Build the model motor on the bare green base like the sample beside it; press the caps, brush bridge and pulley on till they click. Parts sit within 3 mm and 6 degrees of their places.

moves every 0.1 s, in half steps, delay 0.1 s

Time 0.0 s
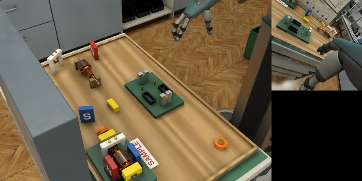C544 R542638459500600499403500475096t515488623i521606624m504606625e527508459

hold
B505500500
B519500500
B534500500
B544500500
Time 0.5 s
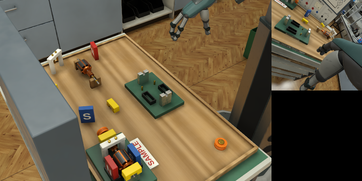C544 R538637458500600499403499475096t515488623i521606624m504606625e524508459

B543500500
B534500500
B517500500
hold
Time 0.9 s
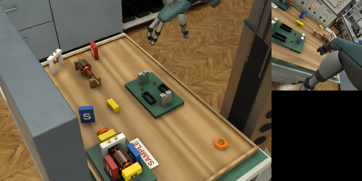C544 R522638454501600500403500475096t515488623i521606624m504606625e507508455

hold
hold
hold
hold
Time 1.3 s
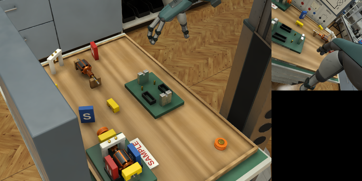C544 R522638454500600499403500475096t515488623i521606624m504606625e506508454

hold
hold
hold
hold
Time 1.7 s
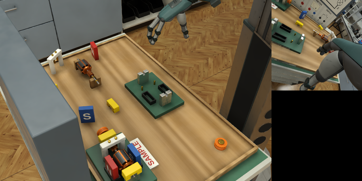C544 R522638454500600499403500475096t515488623i521606624m504606625e506508454

R466496494505496493500t500509501i500491501m500491500
R433492488509494484500t500512501i500488501m500488500
R409490482513492479500t500512501i500486501m500488500
R397488480512490477500t500512500i500489500m500488500
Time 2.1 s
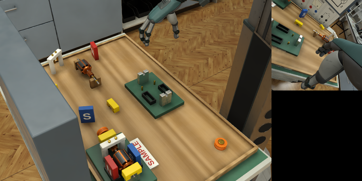C544 R513637453508600504404508473084t515497624i521595626m504597625e508500455

R392486479514488475500t500512500i500489500m500488500
R393488481514488475500t500513500i500489500m500488500
R393490481512488475500t500506500i500497500m500498500
R395490481511488474500t501524497i500486499m500493499
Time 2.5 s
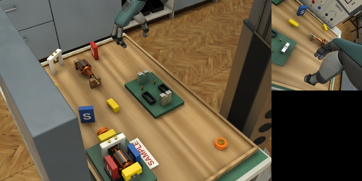C544 R493635449522597514409526467060t515509624i521584626m504585625e514489457

R395492481509488474500t500505500i500496500m500497500
R395494481509488474500t502524495i499482497m500488498
R394498479508488476500t500491501i500504500m500499500
R397502480508488476500
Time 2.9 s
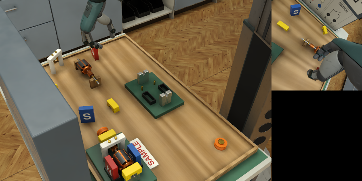C544 R467633445541588525421548461030t516528623i521570624m504576624e511494457

R410510484506490479500m500504501
R430514486505492485500
R460510493503494491500
hold
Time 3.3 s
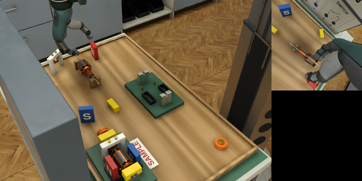C544 R452634442551580531431560459048t515515624i521579625m504579625e504513456

hold
hold
R500524500500498502500
R498548498500496500500
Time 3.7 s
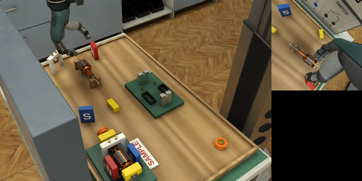C544 R450635442551580532432560458049t515515624i521579625m504579625e504516456

R500552500500496500500
R500544500
R500538500
R500534500
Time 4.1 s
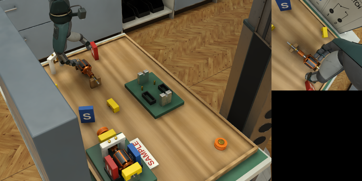C544 R450645442551580533434561456049t515515624i521579625m504579625e503524455

R500534500
R500534500
R500534500
R500532500
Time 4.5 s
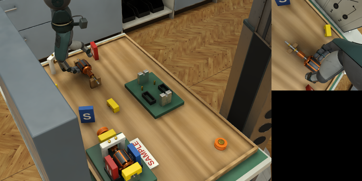C544 R450653442551580533433560456049t515515624i521579625m504579625e503532455

R500518500
R500506500
hold
hold
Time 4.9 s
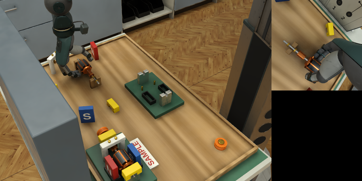C544 R450657442550580533433560456049t515515624i521579625m504579625e503536455

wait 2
Rt500506500i500495500m500495500
hold
Rt500506500i500495500m500495500
Rt500505500i500495500m500495500
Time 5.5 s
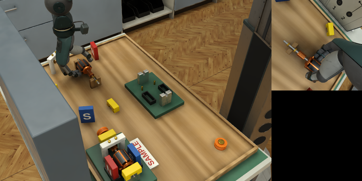C544 R450657442550580533433560456045t516517625i521577625m504577625e503536455

Ri500495500m500495500
Rt499504500i500498500m500495500
Rt500504499i500497499m500499499
Rt501514497i500491498m500497499
Rt502524493i499485496m500493497
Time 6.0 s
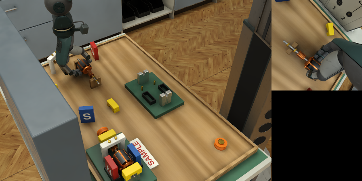C544 R450657442550580533433560456035t515522625i521572625m504572626e503536455

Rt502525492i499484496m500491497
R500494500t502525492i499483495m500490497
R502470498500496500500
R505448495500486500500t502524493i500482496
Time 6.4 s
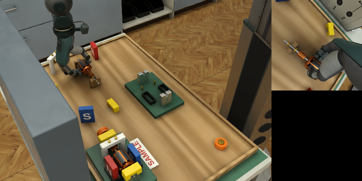C544 R450656442550580533433560456032t516524624i521572625m504572625e503536455

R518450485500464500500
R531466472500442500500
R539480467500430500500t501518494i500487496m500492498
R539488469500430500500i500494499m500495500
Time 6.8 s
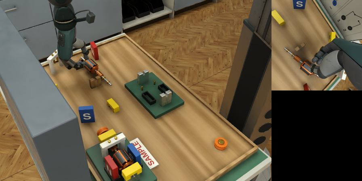C544 R453647439540580545446560441001t517544619i521556622m504564623e504524452

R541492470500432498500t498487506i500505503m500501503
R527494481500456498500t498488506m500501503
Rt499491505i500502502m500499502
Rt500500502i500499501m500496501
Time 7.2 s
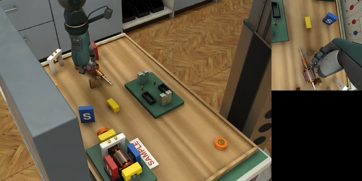C544 R460645434516580558478560423007t515538622i521559624m504562625e507517446

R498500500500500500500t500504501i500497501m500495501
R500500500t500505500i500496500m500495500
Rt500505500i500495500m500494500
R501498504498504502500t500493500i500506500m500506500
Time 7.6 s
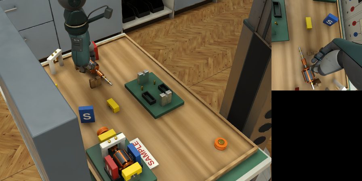C544 R460645433516580558479560423004t515539625i521557626m504557626e507517446

R495492515494518513500t500478500i500520500m500520500
R491486528489532526500t500474500i500523500m500523500
R489482539482544536500i500517500m500518500
R489482543479548538500
